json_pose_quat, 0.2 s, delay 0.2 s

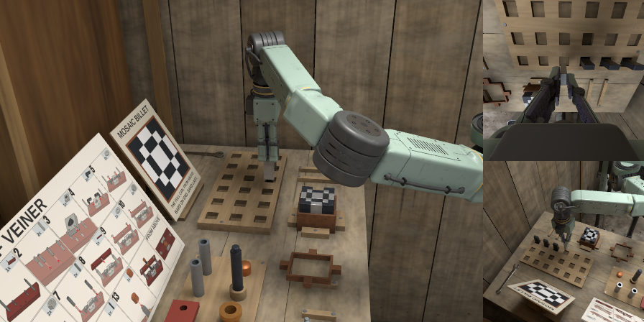R 687 -136 130, 0 0 -100, 0 -100 0, 11. Base. Camera 541 889 675, 18 -86 -48, -98 -18 -4
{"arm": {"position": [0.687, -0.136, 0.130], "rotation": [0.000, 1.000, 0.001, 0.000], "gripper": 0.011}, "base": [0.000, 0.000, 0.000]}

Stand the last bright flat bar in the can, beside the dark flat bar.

{"arm": {"position": [0.636, -0.116, 0.156], "rotation": [0.000, 1.000, -0.004, 0.000], "gripper": 0.000}}
